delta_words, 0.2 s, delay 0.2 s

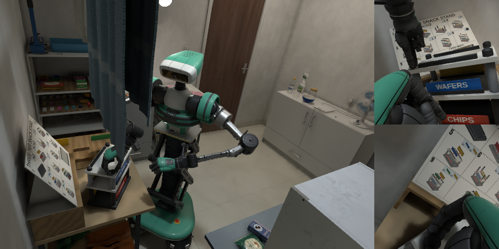R -254 771 892, 0 100 -4, -91 -1 -42, 17, tips 15 30 124, 24 62 125, 6 61 126, -10 43 58, -22 41 53. L -79 828 1009, -62 76 21, 76 52 39, 0, tips 21 -44 80, 18 -47 124, 6 -44 74, -10 -40 66, -22 -38 60. Base. Camera 1014, 6 47 88, 99 -13 0

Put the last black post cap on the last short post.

R down 3 close 15t501507499i500498499m501496498r500500499l500500500 L right 0t501499501i500500500m500500500r500500501l500500500 B500500500
